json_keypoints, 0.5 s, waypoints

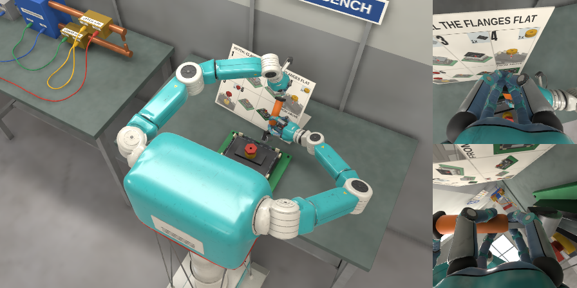R 524 -35 144, 23 94 -24, -97 20 -14, 28, tips 0 -26 122, 14 0 122, 0 16 122, -28 0 122. L 612 -30 266, 41 -15 -90, 46 -82 35, 0, tips 0 4 123, 6 0 124, 0 -5 124, -6 0 123. Base. Camera -478 -401 1522, 48 31 -82, 50 -87 -4
{"right": {"points": [496.3, -147.9, 173.2, 547.2, -39.5, 147.8, 500.3, -29.8, 141.2], "thumb": [0.0, -26.1, 121.9], "index": [13.9, 0.0, 122.4], "middle": [0.0, 15.5, 122.1], "ring": [-28.0, 0.0, 122.3]}, "left": {"points": [563.7, -11.5, 374.5, 617.0, -38.2, 269.9, 607.8, -21.8, 262.9], "thumb": [0.0, 4.4, 123.3], "index": [6.1, 0.0, 124.4], "middle": [0.0, -4.7, 123.9], "ring": [-6.3, 0.0, 123.3]}, "base": [0.0, 0.0, 0.000]}

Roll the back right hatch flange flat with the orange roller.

{"right": {"points": [490.3, -147.7, 164.1, 533.8, -38.6, 134.0, 501.2, -32.1, 129.5], "thumb": [1.0, -3.1, 110.9], "index": [-14.1, -3.0, 103.3], "middle": [6.0, -14.5, 100.1], "ring": [1.0, -3.0, 108.2]}, "left": {"points": [547.4, -9.1, 368.0, 600.7, -37.1, 263.7, 591.6, -20.7, 256.6], "thumb": [0.0, -18.3, 106.7], "index": [-27.3, 0.0, 96.1], "middle": [0.0, 27.3, 96.3], "ring": [24.4, 0.0, 97.7]}}
